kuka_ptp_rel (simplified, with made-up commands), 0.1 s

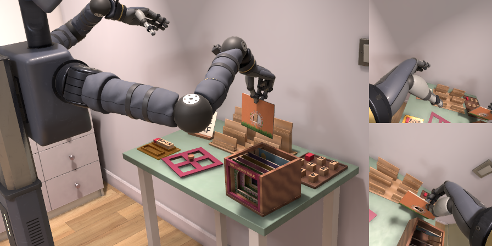R joints 67 70 -53 103 -113 70 -146, 578 -378 276, 6 6 -100, 100 -5 6, 0, tips 15 40 124, 24 53 125, 6 53 125, -10 42 56, -22 42 51. L joints 97 35 -63 127 51 -93 128, 506 29 480, 44 -65 -62, -87 -49 -10, 96, tips 15 12 123, 21 -106 124, 4 -106 125, -13 -107 122, -28 -104 102. Torso joints 718. Base. Camera -427 -1328 765, 55 74 -38, 78 -62 -8

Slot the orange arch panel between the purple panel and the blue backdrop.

R: PTP_REL {A1 -1.57, A2 4.20, A3 0.66, A4 0.27, A5 3.26, A6 -2.86, A7 -2.60}
